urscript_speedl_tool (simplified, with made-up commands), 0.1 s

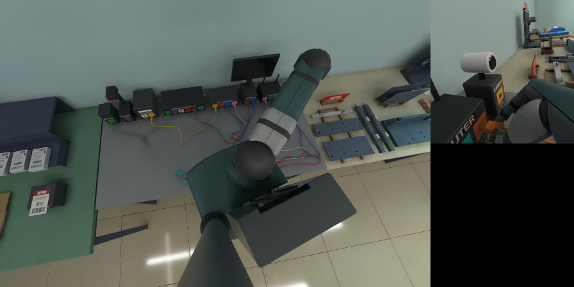R 402 860 624, -13 65 75, 98 -2 20, 3, tips 16 33 124, 16 58 125, 7 45 63. Base. Head -24 69. Camera 903, 0 93 36, 100 0 0

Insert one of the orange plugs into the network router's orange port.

speedl(in_tool([-0.006, 0.007, 0.007, 0.00, 0.00, 0.00]), a=5)
rq_move(255)
set_thumb([0.000, 0.000, 0.000])
set_index([0.000, 0.000, 0.000])
set_middle([0.000, 0.000, 0.000])
set_base([0.000, 0.000, 0.00])
set_head([0.00, 0.00])
